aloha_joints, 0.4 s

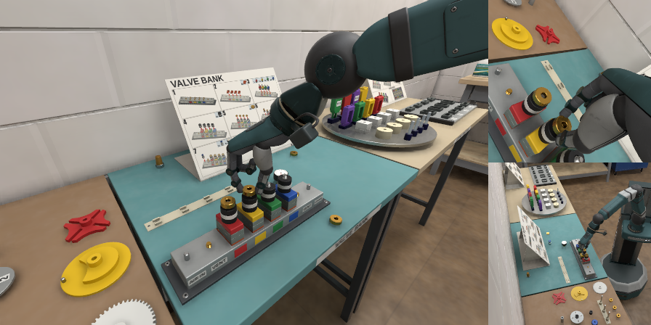R joints 42 19 91 33 0, 523 -392 122, 0 0 -100, 75 -66 0, 7, tips 8 32 125, 20 63 126, 6 45 70. Torso joints 472. Base. Camera 600 -55 360, -17 -86 -47, -98 21 -2
[0.728, 0.330, 1.585, 0.577, -0.001, 0.07, 0.008, 0.032, 0.125, 0.020, 0.063, 0.126, 0.006, 0.045, 0.070, 0.472, 0.000, 0.000, 0.000]

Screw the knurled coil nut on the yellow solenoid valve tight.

[0.728, 0.330, 1.585, 0.578, -0.001, 0.06, 0.015, 0.029, 0.125, 0.015, 0.065, 0.126, 0.006, 0.045, 0.069, 0.472, 0.000, 0.000, 0.000]
